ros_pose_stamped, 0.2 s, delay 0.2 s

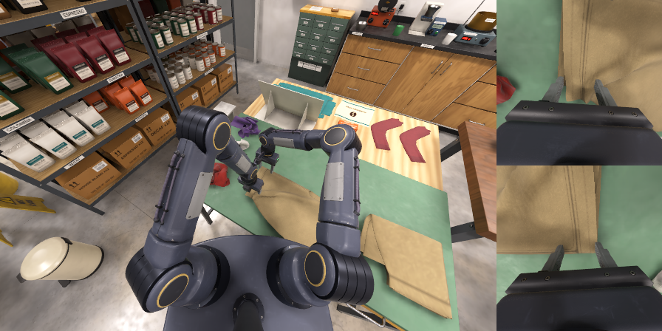R 553 -98 836, -9 -2 -100, 50 86 -7, 61. L 428 -26 836, 11 -15 -98, -50 -86 7, 60. Base. Head 0 55. Camera 46 -1 1592, 57 0 -82, 0 -100 0
right_pose: {position: {x: 0.5532, y: -0.0981, z: 0.8362}, orientation: {x: -0.261, y: -0.964, z: 0.023, w: 0.041}}
right_gripper: {position: 0.0609}
left_pose: {position: {x: 0.4278, y: -0.0259, z: 0.8360}, orientation: {x: 0.963, y: -0.255, z: 0.073, w: 0.056}}
left_gripper: {position: 0.0602}
base: {forward: 0.0000, left: 0.0000, turn_left: 0.000}
head: {pan: 0.000, tilt: 0.960}

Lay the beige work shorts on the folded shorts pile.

right_pose: {position: {x: 0.5502, y: -0.0972, z: 0.8268}, orientation: {x: -0.260, y: -0.964, z: 0.023, w: 0.041}}
left_pose: {position: {x: 0.4261, y: -0.0259, z: 0.8266}, orientation: {x: 0.963, y: -0.255, z: 0.074, w: 0.056}}
base: {forward: -0.0002, left: 0.0001, turn_left: 0.000}
